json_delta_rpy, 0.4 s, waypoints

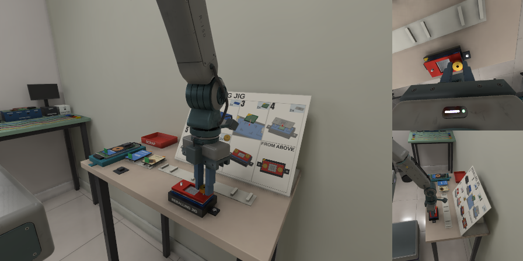R 448 -213 860, 0 0 -100, -24 -97 0, 23. Base. Camera 104 -419 1118, 80 53 -28, 56 -83 0

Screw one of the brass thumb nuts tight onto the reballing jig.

{"arm": {"position": {"x": -0.2, "y": 0.7, "z": -3.1}, "grip": 0.14}, "base": {"forward": -0.1, "left": 0.0, "turn_left": 0.0}}
